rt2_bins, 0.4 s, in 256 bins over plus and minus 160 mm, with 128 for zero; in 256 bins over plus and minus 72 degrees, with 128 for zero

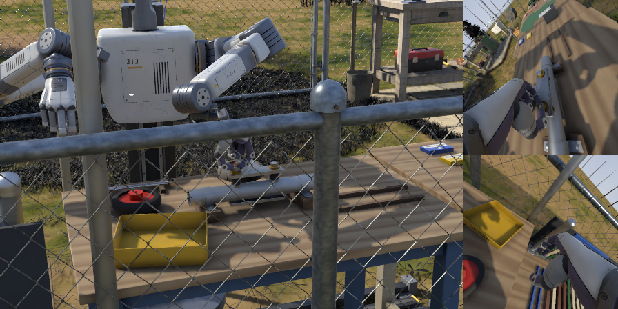R 603 -209 222, 0 0 -100, 100 -1 0, 48, tips 15 15 124, 24 78 125, 6 79 125, -10 40 66, -21 39 60. L 585 174 103, 1 0 -100, 41 -91 1, 5, tips 17 -34 105, 18 -62 108, 6 -45 63, -10 -43 56, -22 -42 51. Base. Camera 2090 -86 651, -94 16 -31, 17 98 -2

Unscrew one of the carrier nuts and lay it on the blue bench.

0 128 128 128 128 128 128 126 128 128 128 128 128 128 128 128 128 128 128 128 128 128 128 128 130 127 128 128 69 229 127 135 130 127 121 130 128 128 128 128 128 128 128 128 128 128 128 128
